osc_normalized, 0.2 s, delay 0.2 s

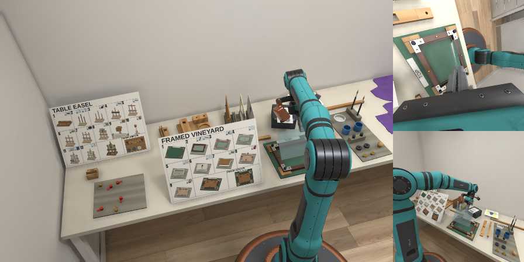R 483 -155 941, -55 -4 -84, -84 5 55, 2. Base. Camera -475 451 2008, 70 -10 -70, -20 -98 -6

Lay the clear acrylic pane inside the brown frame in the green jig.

[0.000, 0.002, 0.000, 0.001, 0.004, 0.002, 1.00, 0.000, 0.000, 0.000]
